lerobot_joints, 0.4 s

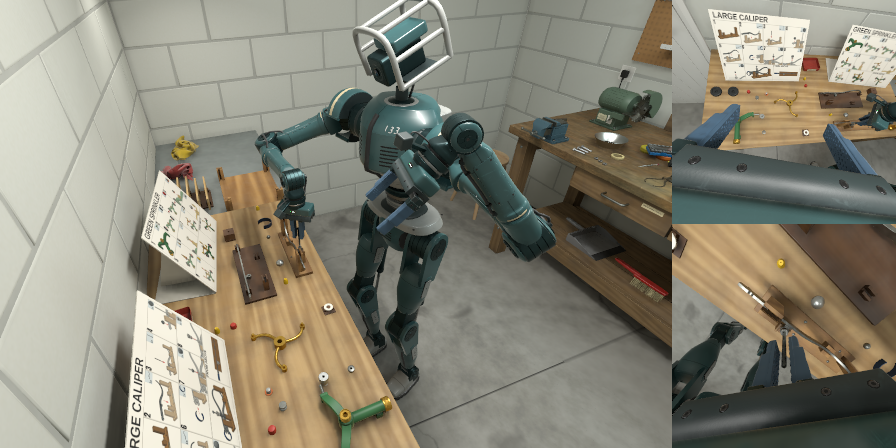R joints 66 35 -81 116 -110 94 42, 369 -97 134, 0 0 -100, 61 -80 0, 14. L joints 54 70 -4 115 -85 98 8, 420 337 480, 60 -35 -72, -51 -86 0, 110. Torso joints 501. Base. Camera 850 793 896, -47 -66 -58, -80 60 -2
{"right_j1.pos": 65.6, "right_j2.pos": 34.6, "right_j3.pos": -81.2, "right_j4.pos": 116.0, "right_j5.pos": -110.5, "right_j6.pos": 93.6, "right_j7.pos": 41.9, "right_grip.pos": 13, "left_j1.pos": 54.3, "left_j2.pos": 70.1, "left_j3.pos": -3.6, "left_j4.pos": 115.4, "left_j5.pos": -84.8, "left_j6.pos": 98.3, "left_j7.pos": 7.8, "left_grip.pos": 100, "t1.pos": 501.5, "forward.pos": 0.0, "left.pos": 0.0, "turn_left.pos": 0.0}

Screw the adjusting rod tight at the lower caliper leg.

{"right_j1.pos": 70.0, "right_j2.pos": 35.0, "right_j3.pos": -86.1, "right_j4.pos": 116.0, "right_j5.pos": -108.4, "right_j6.pos": 90.2, "right_j7.pos": -9.0, "right_grip.pos": 13, "left_j1.pos": 54.3, "left_j2.pos": 70.1, "left_j3.pos": -3.6, "left_j4.pos": 115.4, "left_j5.pos": -84.8, "left_j6.pos": 98.3, "left_j7.pos": 7.8, "left_grip.pos": 100, "t1.pos": 501.4, "forward.pos": -0.1, "left.pos": 0.2, "turn_left.pos": 0.0}
